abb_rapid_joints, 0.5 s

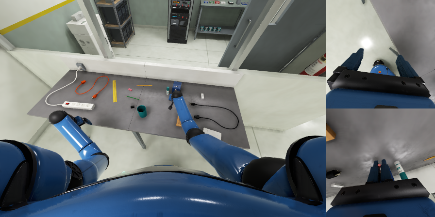R joints -12 28 62 -7 -61 31, 702 -103 59, 50 1 -87, 25 95 15, 9. L joints 47 16 96 3 -100 172, 421 566 121, 18 11 -98, 62 -79 2, 94. Torso joints 789. Camera 101 -1 842, 55 -1 -84, -1 -100 0
T_ROB_R: MoveAbsJ [-12.3,28.3,61.5,-6.6,-60.5,31.2], vmax, fine, tool0;
T_ROB_R: g_MoveTo 9.4;
T_ROB_L: MoveAbsJ [47.3,15.7,96.5,3.3,-100.2,171.7], vmax, fine, tool0;
T_ROB_L: g_MoveTo 94.0;
Set_torso [789.0];

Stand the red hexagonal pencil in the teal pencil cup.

T_ROB_R: MoveAbsJ [-14.5,22.1,81.1,-7.1,-74.1,31.8], vmax, fine, tool0;
T_ROB_R: g_MoveTo 0.3;
T_ROB_L: MoveAbsJ [47.3,15.8,96.4,3.3,-100.1,171.8], vmax, fine, tool0;
